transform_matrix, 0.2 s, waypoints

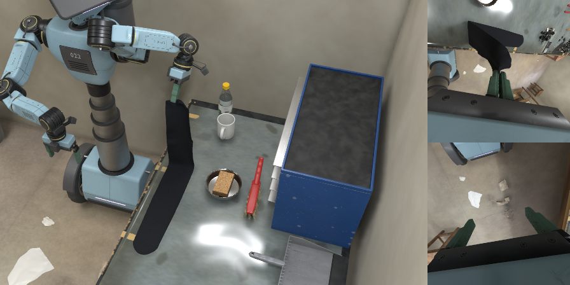R 448 82 168, 0 0 -100, 0 100 0, 110. L 229 473 392, 48 -12 -87, 88 1 48, 4. Camera 1439 1000 1569, -65 -20 -73, -30 96 0
right matrix: -1.000 0.000 0.000 0.448 0.000 1.000 0.000 0.082 0.000 0.000 -1.000 0.168; gripper: 0.110
left matrix: 0.052 0.876 0.480 0.229 0.993 0.006 -0.118 0.473 -0.106 0.482 -0.870 0.392; gripper: 0.004

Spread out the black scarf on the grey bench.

right matrix: -1.000 0.000 0.000 0.448 0.000 1.000 -0.001 0.082 0.000 -0.001 -1.000 0.168
left matrix: 0.051 0.913 0.404 0.192 0.990 0.006 -0.140 0.473 -0.130 0.407 -0.904 0.347
